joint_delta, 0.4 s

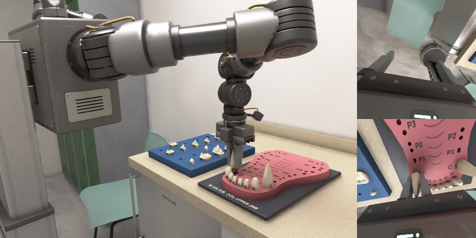R joints 101 54 -118 127 -71 -6 -16, 397 -350 71, 0 0 -100, -6 -100 0, 19. L joints -23 130 19 118 -63 27 140, 414 457 268, 0 0 -100, 0 -100 0, 110. Torso joints 813. Base. Camera -233 -853 400, 62 75 -23, 76 -65 -5

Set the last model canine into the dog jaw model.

R472496496484516477486481 B500500500
